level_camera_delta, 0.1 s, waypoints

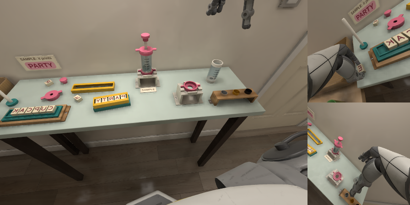R 193 110 406, 0 100 0, -35 0 94, 104, tips 9 -10 133, 25 112 135, 7 113 135, -11 113 131. L -648 427 282, 0 100 0, 29 0 -96, 13, tips 15 -29 134, 17 -71 135, 7 -47 78, -11 -44 70. Base. Camera 448, 0 75 67, 100 0 0

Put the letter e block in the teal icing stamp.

R500500500500500500500 L500501500500500500487t502477493i504522492m500500499r500500499 B500500500
